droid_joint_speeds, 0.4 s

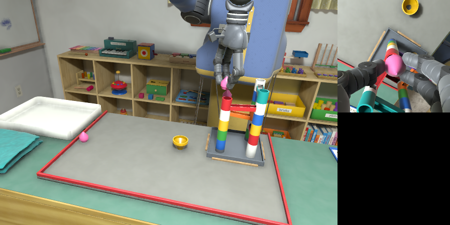R joints 123 14 -106 117 -69 26 -27, 588 77 293, -1 -2 -100, -77 -64 2, 22, tips 0 -23 176, 15 22 177, -15 21 178. Torso joints 632. Base. Camera 1354 229 548, -81 -38 -44, -44 90 3

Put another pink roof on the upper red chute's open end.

[-0.03, -0.03, 0.00, 0.00, 0.01, -0.04, 0.03, 0.95, 0.000, 0.000, 0.000, 0.000, 0.000, 0.000, 0.000, 0.000, 0.000, 0.000, 0.000, 0.000, 0.000]
